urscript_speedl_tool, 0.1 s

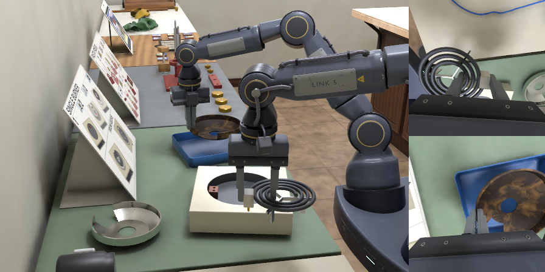R -51 559 1427, 0 100 0, 97 0 24, 2. L 94 489 867, 0 100 0, -100 0 7, 51. Base. Camera 653, -1 39 92, 100 2 0

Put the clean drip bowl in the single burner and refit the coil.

speedl(in_tool([0.001, -0.007, 0.104, 0.01, 0.00, -0.09]), a=5) # right
rq_move(254) # right
speedl(in_tool([0.000, 0.000, 0.000, 0.00, 0.00, 0.00]), a=5) # left
rq_move(160) # left
set_base([0.000, 0.000, 0.00])
